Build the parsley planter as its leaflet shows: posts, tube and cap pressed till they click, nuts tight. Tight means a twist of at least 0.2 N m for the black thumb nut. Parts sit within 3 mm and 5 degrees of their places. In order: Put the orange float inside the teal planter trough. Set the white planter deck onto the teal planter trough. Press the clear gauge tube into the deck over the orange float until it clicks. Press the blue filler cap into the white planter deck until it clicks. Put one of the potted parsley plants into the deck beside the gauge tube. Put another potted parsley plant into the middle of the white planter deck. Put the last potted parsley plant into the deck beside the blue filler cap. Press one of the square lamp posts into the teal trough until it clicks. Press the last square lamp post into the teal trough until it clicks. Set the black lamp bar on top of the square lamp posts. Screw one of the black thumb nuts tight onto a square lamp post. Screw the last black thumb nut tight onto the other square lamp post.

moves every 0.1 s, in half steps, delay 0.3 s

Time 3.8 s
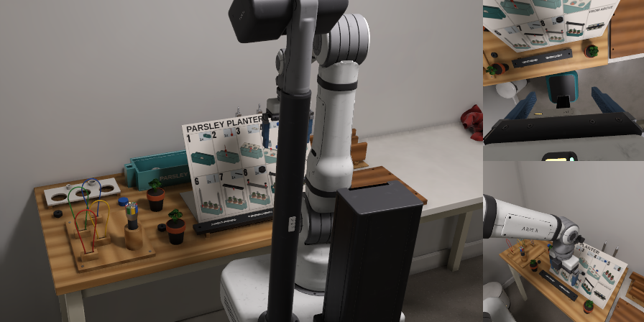C528 R535677609500600499595500530110e549579526

hold
R494498513
R485496531
R474492559500498500500
R462488584500496500500
R452484604500496500500
R448484613502496501500
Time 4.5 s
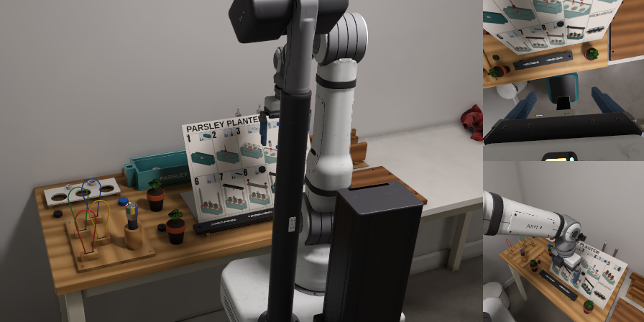C528 R533677613500600499595500530110e548579528

R446482616502494501500
R447482619
R446482621502496501500
R447484619502496501500
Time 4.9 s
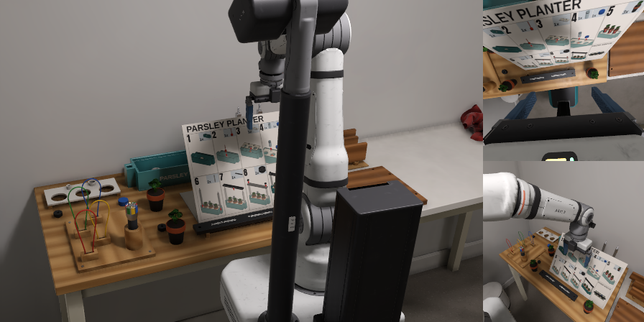C528 R523674635500600499594500533110e544582547

R449484611502494501500
R453484602
R463488582502496501500
R475492557
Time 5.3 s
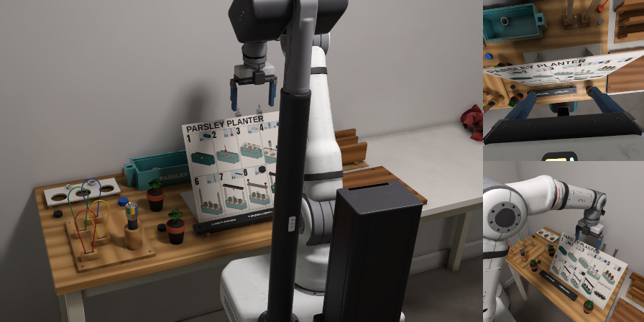C528 R511670659500600499593500536110e537591569

R486494529
hold
hold
hold
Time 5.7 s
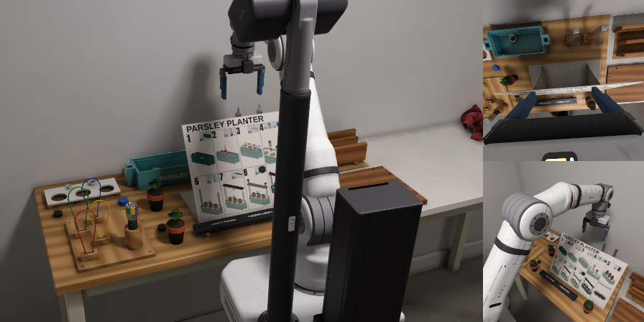C528 R504668675500600500592500538110e531602584

hold
B501500501
B506500507
B515500519
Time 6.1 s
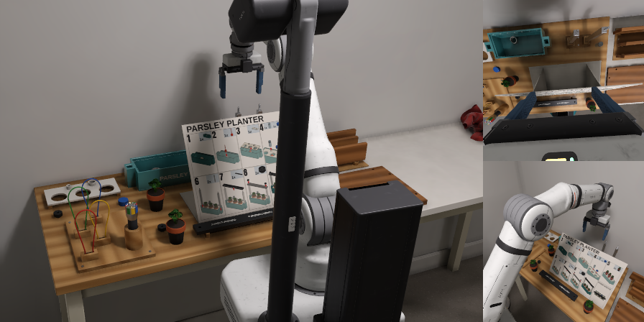C528 R504668675500600500592500538110e530603586

R498502504 B525501534
B533502547
R497500501 B539502557
R498500499 B541504562
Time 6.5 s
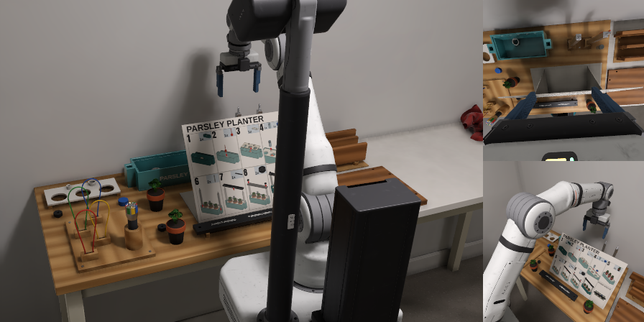C528 R500668678500600500592500540110e529603588

B541505564
B538507557
B532508544
B522510524
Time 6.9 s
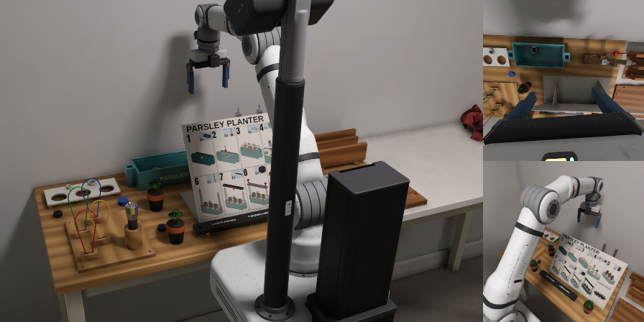C528 R474668685500600500586500552110e515603599

B510513502
R507496498
R507496498
hold
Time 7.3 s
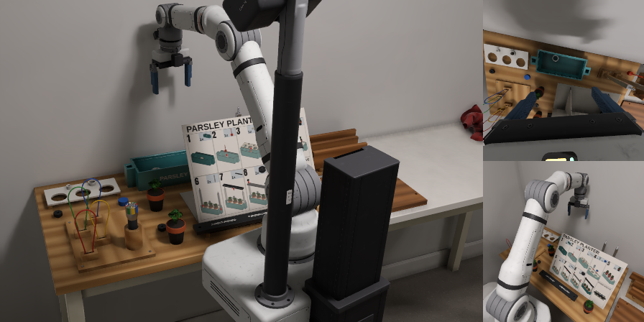C528 R449668685500600500578500562110e500603606

hold
hold
hold
hold
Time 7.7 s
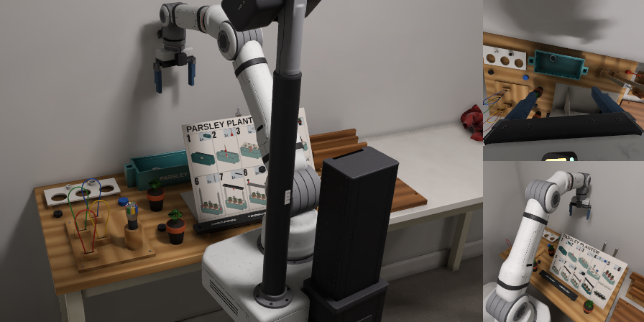C528 R452668687500600500579500561110e501603607

R518500500500494500460 B500500500
R543498500500484500460
R575496499500474500460
R594498502500466500460
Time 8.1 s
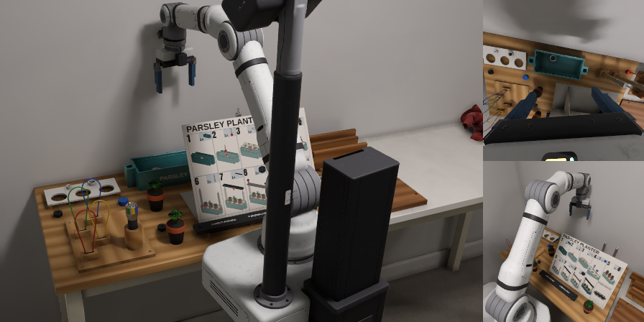C528 R452668686500600500579500561110e501603607

R611500503500460500460
R621496501501458498460
R625496499501456498460
R624500504500456497463
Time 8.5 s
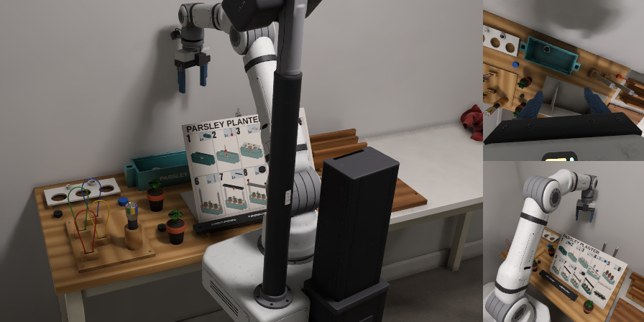C528 R468668687499600500565501576076e508598604

R623506508500454497500
R620512517501454498500
R615522528500454500500
R609534542498454499500
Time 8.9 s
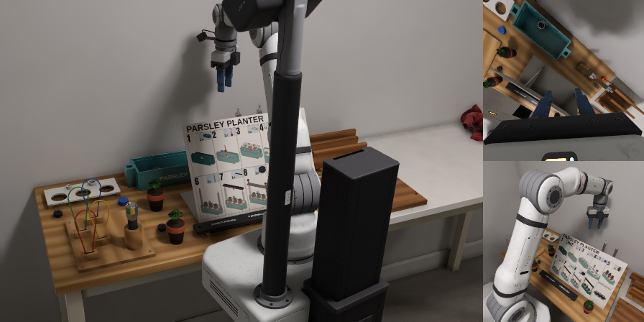C528 R494667687500600500538500593040e519593599

R596550557500454497500
R580562569501458498500
R562570578501464498500
R547576583501468498500
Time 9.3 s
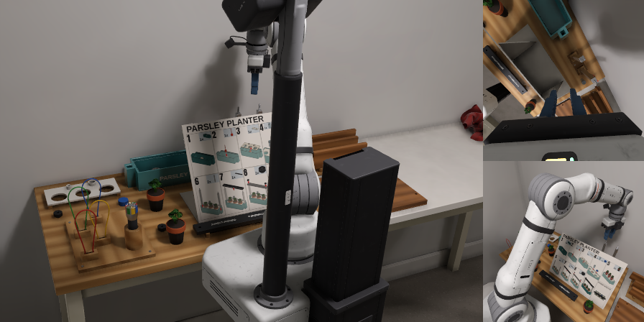C528 R518673694499600499505501600026e528593603

R532580588501470498500
R523584589501474498500
R519592582501478498500
R515598571501482498500
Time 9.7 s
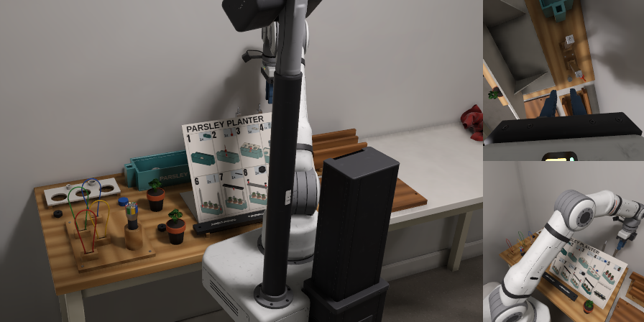C528 R530688711500600499479500598026e532604618

R509596550503488500500
R504588532502492501500
R500568516
R499546507
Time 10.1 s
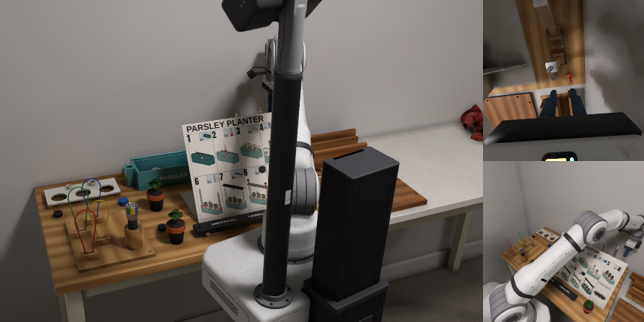C528 R534707726500600499464501593026e534623635

R499522502
R498506499
hold
hold
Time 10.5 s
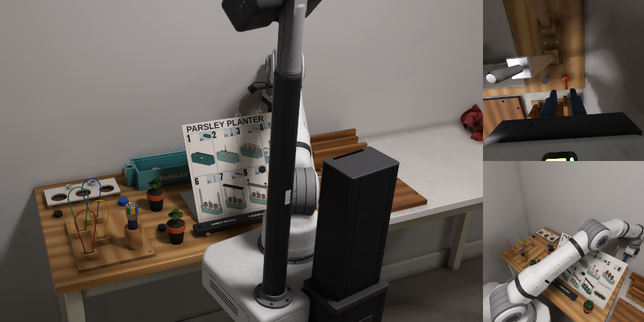C528 R534720730500600499462500593026e535632641

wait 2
R500514506
R502530510
R502546510
R502546507
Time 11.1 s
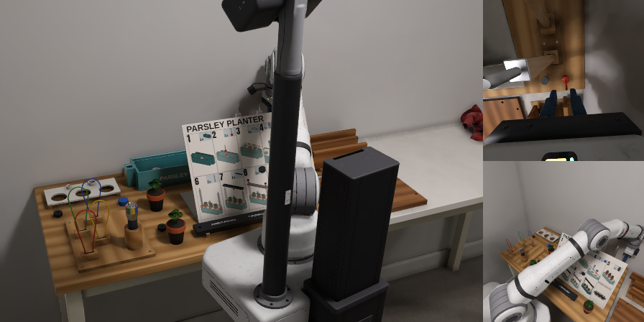C528 R534720730500600500462500593026e534633641

R500542503
R502532501
R500518500
hold
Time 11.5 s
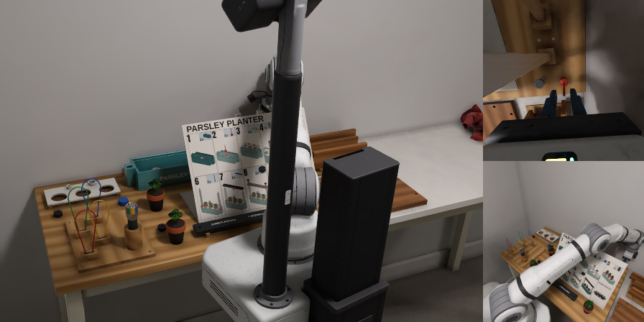C528 R535730731500600500462500593026e535638643

hold
R500498500501500498474
hold
hold
hold
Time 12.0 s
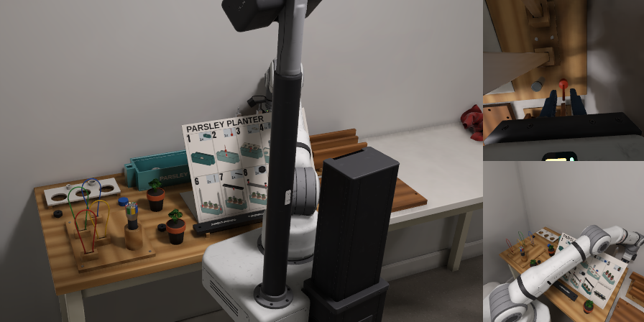C528 R535733731500600500462500593026e535640644

hold
hold
hold
hold
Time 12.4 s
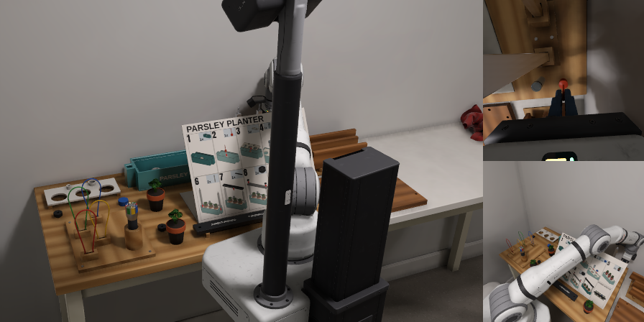C528 R535733731500600500462500593005e534640644

R500480500
R501454498
R500422497
R500402497
R500382500
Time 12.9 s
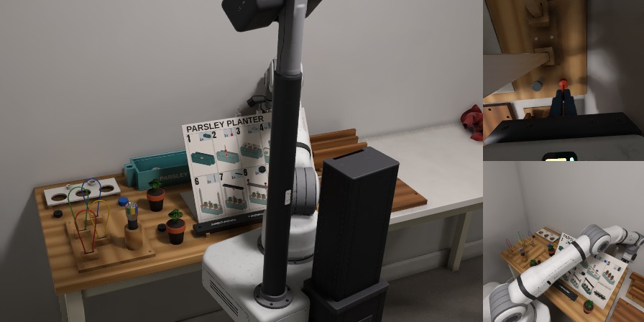C528 R535732731500600500462500593004e534639644

R500376497
R500372497
R497372495
R489374488499506502500
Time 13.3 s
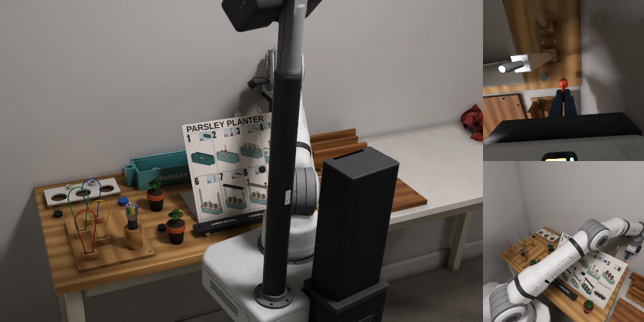C528 R535712731500600501462500593004e534632640

R478380476499512502500
R460392458500520500500
R443408440500530500500
R425434427500538500500
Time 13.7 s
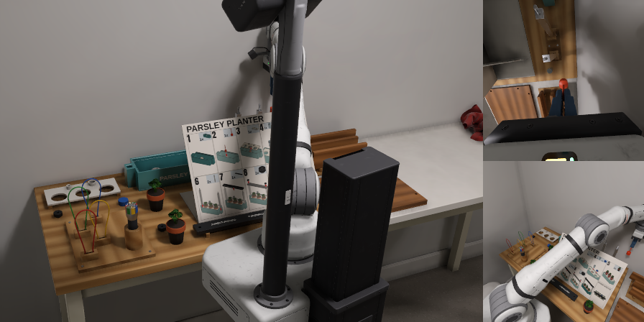C528 R534686730500600500464500593004e534626637

R414460423499544502500
R400488426499548502500
R393508434499550502500
R388528446499550502500
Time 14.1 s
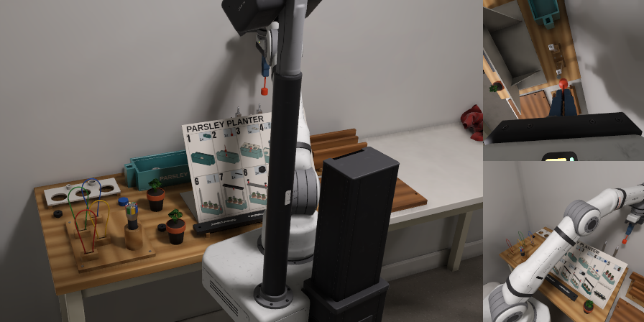C528 R523666719500600501483499599004e529612626

R390544455499550502500
R393556465499548502500
R394564472499544502500
R395570478499542502500
